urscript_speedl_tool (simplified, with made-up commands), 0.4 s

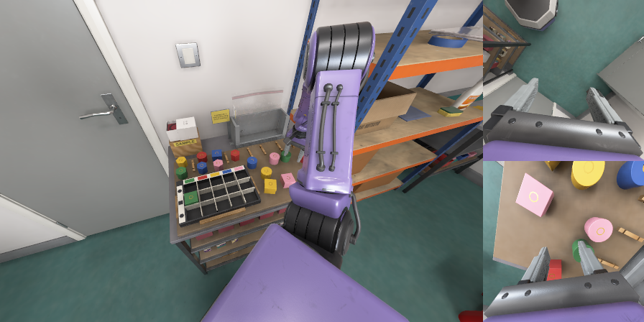R 238 525 533, -1 100 -1, -80 0 61, 56. L -548 280 -149, 0 100 0, -64 0 -77, 94. Base. Head -50 47. Camera 1380, 0 73 69, 100 0 0

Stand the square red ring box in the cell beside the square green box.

right: speedl(in_tool([-0.156, -0.075, 0.021, 0.00, -0.01, 0.38]), a=5)
right: rq_move(104)
left: speedl(in_tool([0.000, 0.000, 0.000, 0.00, 0.00, 0.00]), a=5)
left: rq_move(0)
set_base([0.000, 0.000, 0.000])
set_head([0.00, 0.00])
